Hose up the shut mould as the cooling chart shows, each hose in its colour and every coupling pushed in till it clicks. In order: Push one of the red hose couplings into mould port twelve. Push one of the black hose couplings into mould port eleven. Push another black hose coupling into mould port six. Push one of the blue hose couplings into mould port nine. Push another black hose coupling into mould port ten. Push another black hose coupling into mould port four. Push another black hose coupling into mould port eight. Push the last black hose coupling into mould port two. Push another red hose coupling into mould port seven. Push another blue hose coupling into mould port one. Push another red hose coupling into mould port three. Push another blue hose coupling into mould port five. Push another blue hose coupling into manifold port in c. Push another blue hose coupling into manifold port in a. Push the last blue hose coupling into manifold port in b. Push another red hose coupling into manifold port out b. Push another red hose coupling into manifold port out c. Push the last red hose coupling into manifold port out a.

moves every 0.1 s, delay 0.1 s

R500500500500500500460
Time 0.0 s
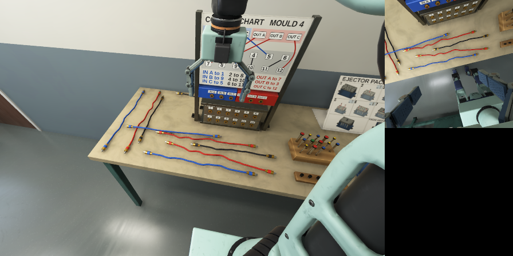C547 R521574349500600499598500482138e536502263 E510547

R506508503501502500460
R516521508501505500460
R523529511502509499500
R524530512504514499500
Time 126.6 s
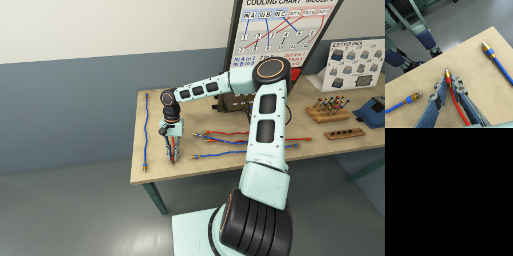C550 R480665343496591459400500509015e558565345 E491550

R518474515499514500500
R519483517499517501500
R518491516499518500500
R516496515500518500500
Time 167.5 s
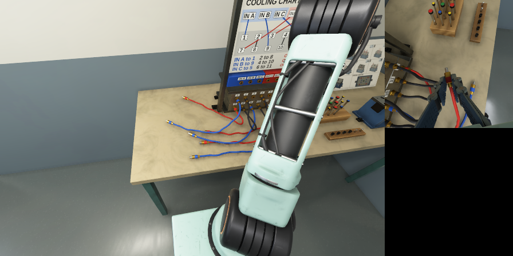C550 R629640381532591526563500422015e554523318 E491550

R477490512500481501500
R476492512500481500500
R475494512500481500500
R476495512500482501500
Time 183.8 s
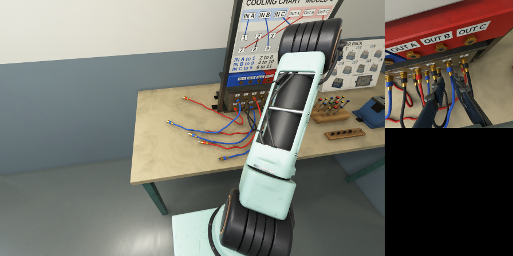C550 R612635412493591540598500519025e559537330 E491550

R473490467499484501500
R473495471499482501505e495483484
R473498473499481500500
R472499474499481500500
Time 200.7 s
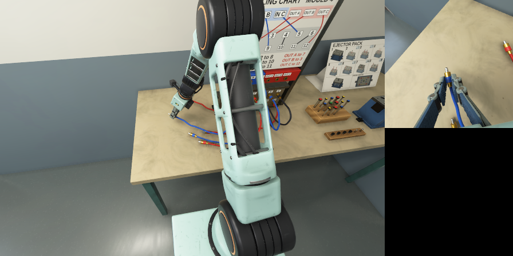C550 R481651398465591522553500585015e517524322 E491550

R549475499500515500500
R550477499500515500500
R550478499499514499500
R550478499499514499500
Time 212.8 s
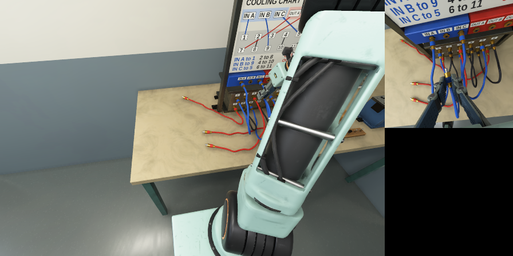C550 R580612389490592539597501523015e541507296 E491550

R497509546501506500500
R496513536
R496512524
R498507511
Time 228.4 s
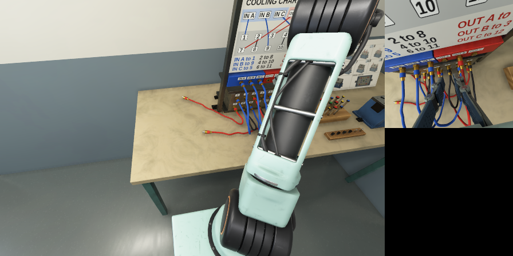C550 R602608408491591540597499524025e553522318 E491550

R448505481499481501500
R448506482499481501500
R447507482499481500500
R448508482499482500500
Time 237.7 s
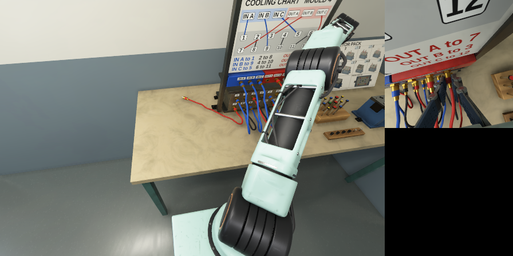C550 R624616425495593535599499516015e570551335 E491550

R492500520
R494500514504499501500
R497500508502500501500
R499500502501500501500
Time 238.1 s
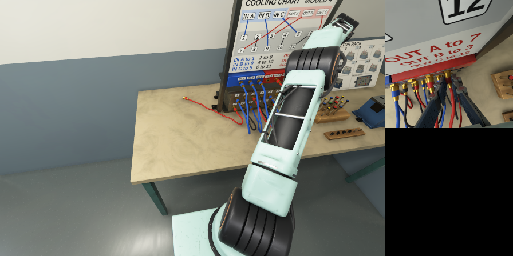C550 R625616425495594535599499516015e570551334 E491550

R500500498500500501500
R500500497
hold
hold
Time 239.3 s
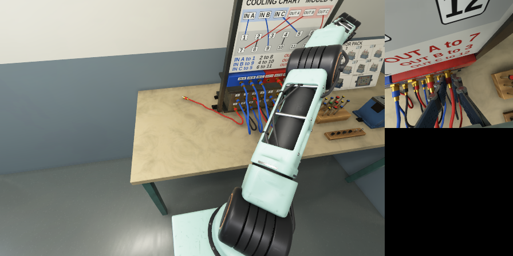C550 R625616424495593535599500516015e570550333 E491550

R500500499500500500510
hold
hold
hold
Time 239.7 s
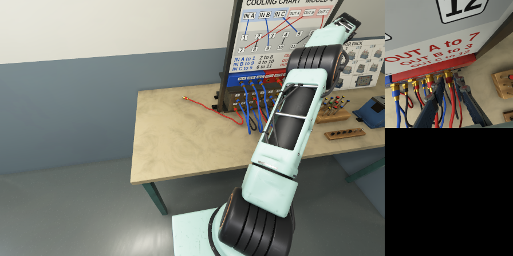C550 R625616423495593535599500516025e570549333 E491550

R500500500
R500493492
R499482480
R487476473500499500500
R470479472
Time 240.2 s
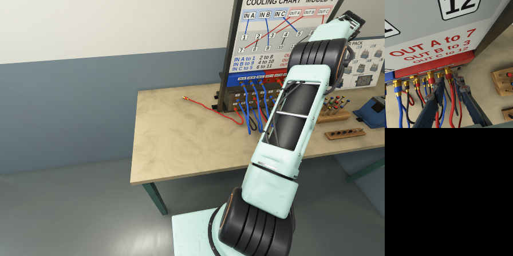C550 R625613419495593535599500516025e568544330 E491550

R456487477499497500500
R450494481499496500505
R449499484500495501500
R447501486500494501500
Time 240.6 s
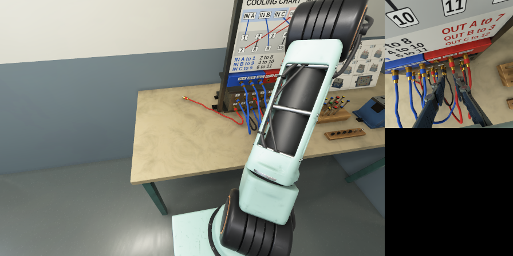C550 R608607409494593536598499519025e554525321 E491550

R447501487499494500500
R447501487499493500500e475482481
R448501487500493501500e477484481
R448502487500494501500
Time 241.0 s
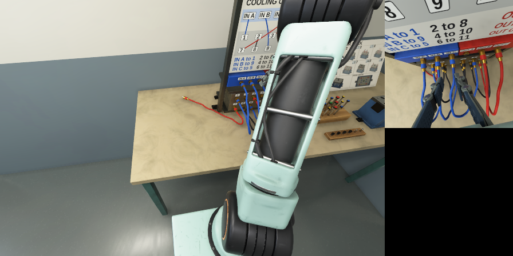C550 R585607403490593535596499528030e543515311 E491550

R448502487500494501500
R447501487500493501500
R448501487500493500500
R448501487500494500500
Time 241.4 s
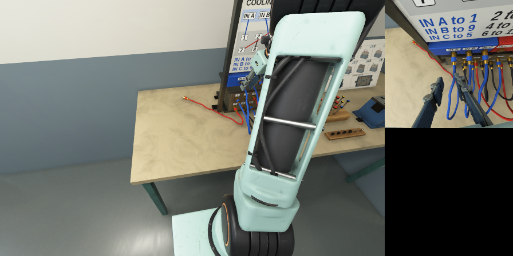C550 R562608398486593535593500537030e535508301 E491550

R447502489500494501500
R447503491500493501500
R449508498500493501500
R450513507500494501500
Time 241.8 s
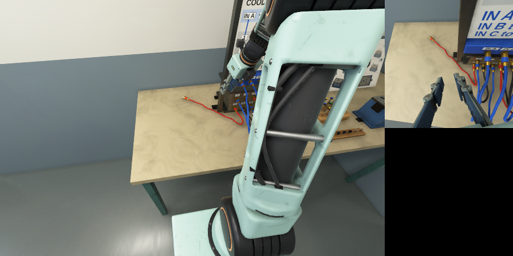C550 R539609393483592534589499546030e530505293 E491550

R454518518500494501500
R461522528501494501500
R470525535501493501500
R476526539501493501500
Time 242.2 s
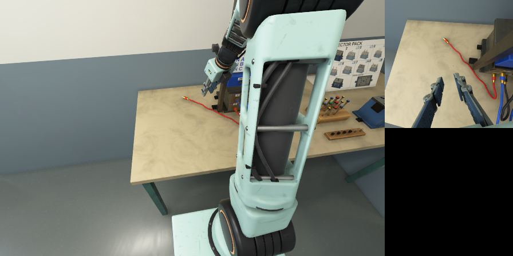C550 R519616400479592533584500554030e525508301 E491550

R479527542501494501500
R481527543501494501500
R481527543501494501500e492534539
R481527543502494500500
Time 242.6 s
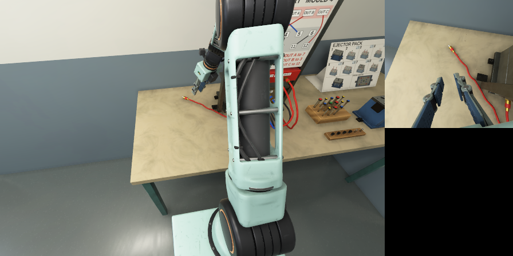C550 R509628418475592531578501562030e522520319 E491550

R481527542502494500500
R481527542502494501500
R483529541501495501500
R483532539501496501500
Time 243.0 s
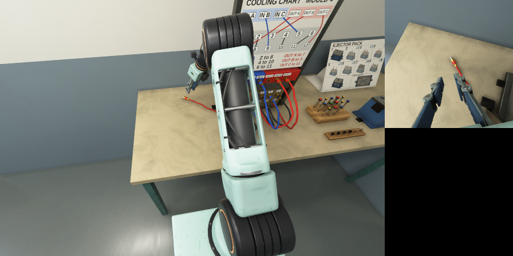C550 R500640436472591529572500569030e519539336 E491550

R487532531
R494530519
R498521509502500500500
hold
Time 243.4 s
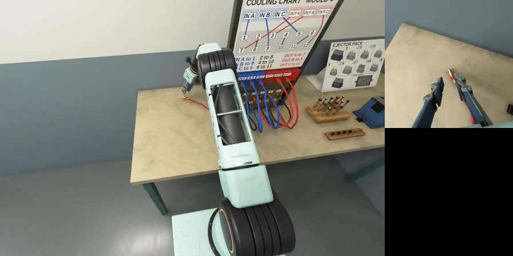C550 R494654448470591527569501572030e518560346 E491550

hold
hold
hold
R501515502498499498500
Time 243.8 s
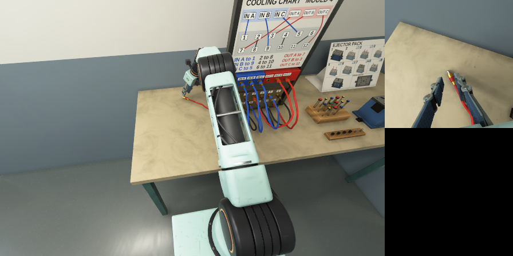C550 R494656449470591529569500572030e518561347 E491550

R502529504496499496500
R501531503496500496500
R500521501
R500510500
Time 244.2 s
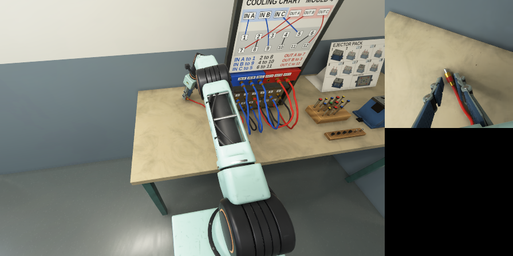C550 R495665450474593524568500573030e517571349 E491550

hold
hold
R500500500500500500470
hold
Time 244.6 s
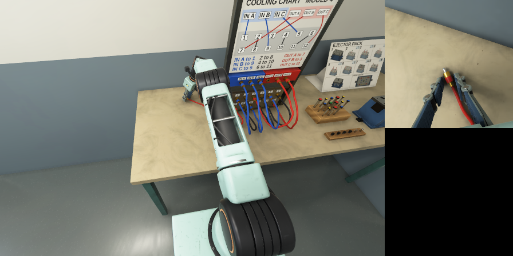C550 R494668450474594524569500573030e517573350 E491550

R500501500
hold
hold
hold
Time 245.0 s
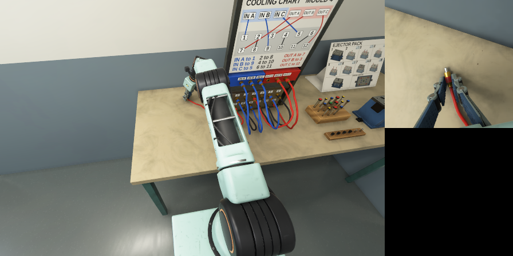C550 R494668450474594524569500573016e517574350 E491550

hold
hold
R501484498
R503467493
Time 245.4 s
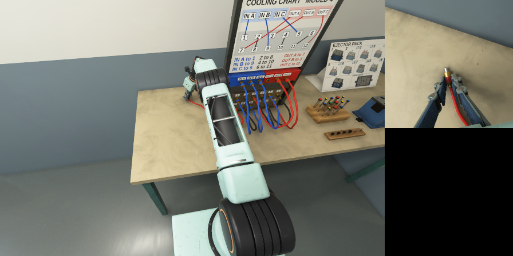C550 R494668450474594524569500573015e517574350 E491550

R509460480
R515468466500501500500e500439477
R520477456500503500500
R522485451499504500500
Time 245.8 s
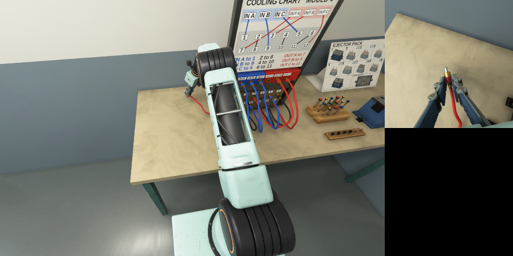C550 R498653442474593526569499572015e517553343 E491550

R523491449498504500500
R523493449498505500500
R523494450498505499500
R524494449498505499500
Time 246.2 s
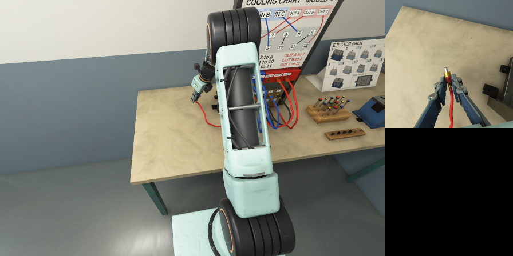C550 R508648421475593528574499567015e522531330 E491550

R523494450498505500500
R523494450499505500500e509474469
R523494450499505500500
R523493450499505500500
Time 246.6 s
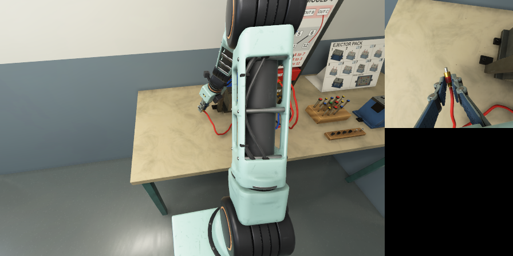C550 R518645399478593529579499561015e527517316 E491550

R524493451498505500500
R525493451498505500500
R527492454499505500500
R531490458499506499500
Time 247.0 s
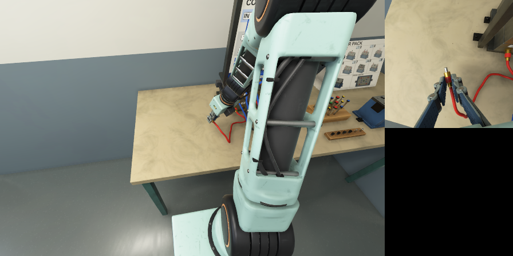C550 R528641377480593531584500554015e532508300 E491550

R538487465499506499500
R544486474499505500500
R549484484499505500500
R552483493499506500500
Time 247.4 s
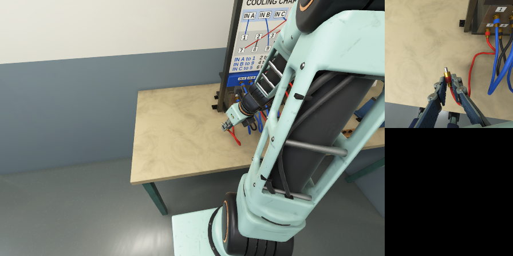C550 R544636361483593532588500547015e536503286 E491550

R553482499499506500500
R553481503499505500500
R553481505499505499500
R552481506500506499500
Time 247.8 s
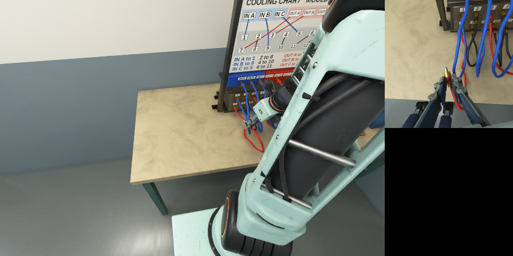C550 R566627360485593533592501540015e539502284 E491550

R549481510500506499500
R547480516500505499500
R541479526500505500500
R534478535500506500500
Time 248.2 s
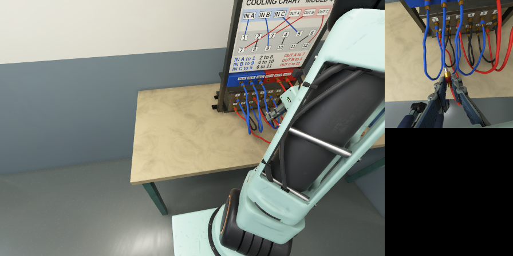C550 R588619364488594533595500532015e544505289 E491550

R523479543501506499500
R512481549501506499500e502513528
R505483552501506499500e500514530
R502485553501505500500e501516530
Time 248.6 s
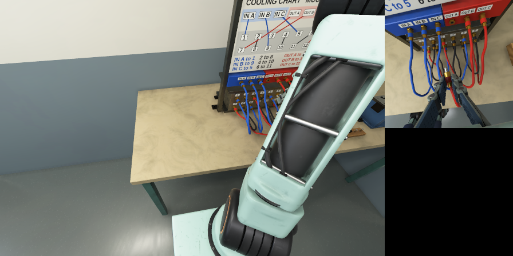C550 R599610382491594533597501524015e548510301 E491550

R504488551501505500500
R506496547501504500500
R507514533
R508530518501501499500
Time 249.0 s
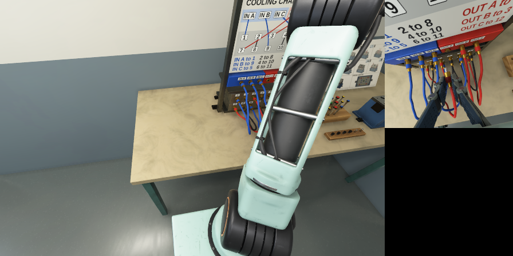C550 R601605404493594533599501517015e550519315 E491550

R504529514502501499500
R499519516
R498509512
R499503505500500500500
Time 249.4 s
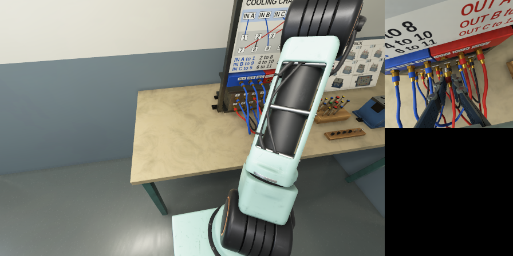C550 R602616412494594535599500516015e553526322 E491550

hold
hold
hold
R500499503500501500500
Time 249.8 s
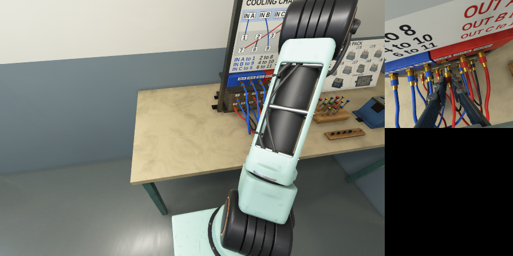C550 R602617413494594535599500516015e553527323 E491550

R499498506500502500500
R498499508
R498500509
R498500510501500500500
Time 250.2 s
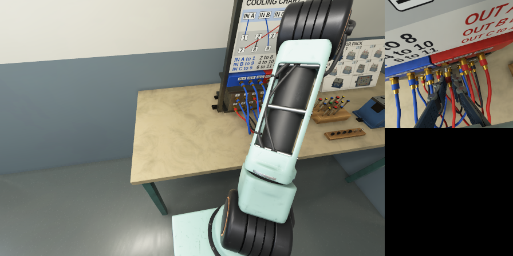C550 R602617415495594535599500514015e553528324 E491550

R497499512502500500500
R497499513502500499500
R496499516503500499500
R495499518504500500500
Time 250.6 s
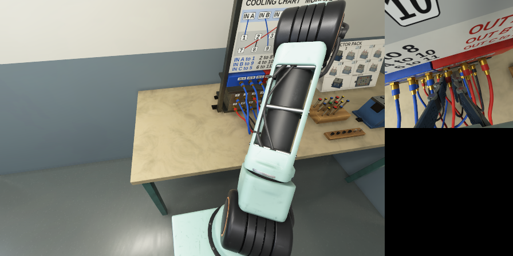C550 R601617419496594535599499514015e553530327 E491550

R495499521
R495498519504499500500
R494498520
R494498520506500499500
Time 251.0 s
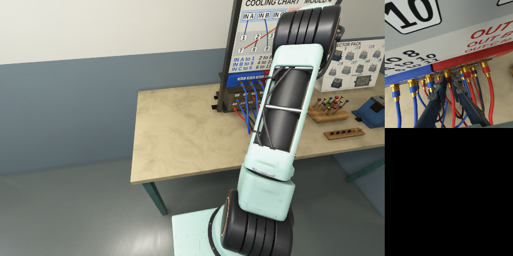C550 R601617421495594535599500514015e553532329 E491550

R495498519
R496499513504500500500
R498499507502500500500
R499500501501500501500
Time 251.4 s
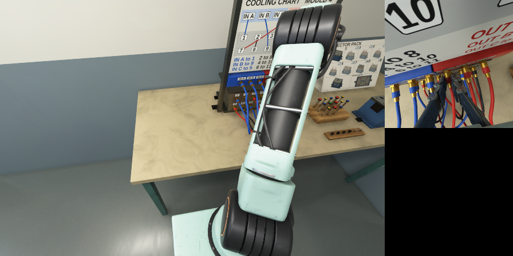C550 R601617421496594535599499514015e553531328 E491550

R500500497500500501500
R500500496
R500500497499500500500
hold
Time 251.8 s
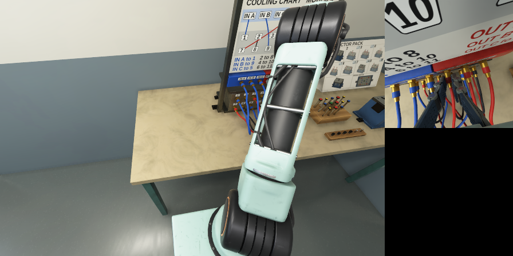C550 R601617419495593536599500514015e553530326 E491550

hold
R500499499500500500500
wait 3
R500500500
hold
hold
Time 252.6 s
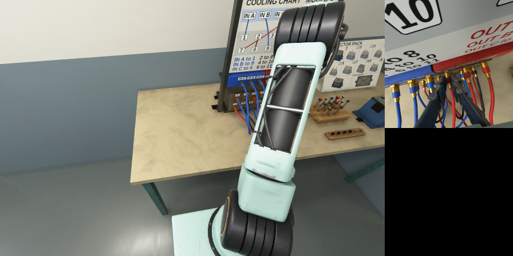C550 R601617420495593535599500514015e553530326 E491550

hold
R500500500500500500510
hold
hold
hold
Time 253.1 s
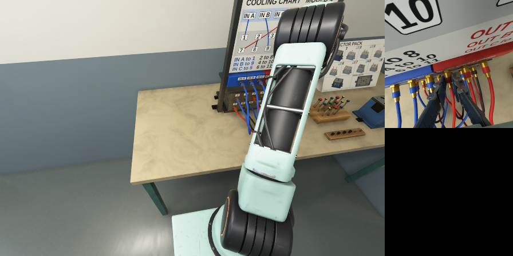C550 R601617420495593535599500514022e553530327 E491550

hold
R502492492499500500500
R505481479
R512471469
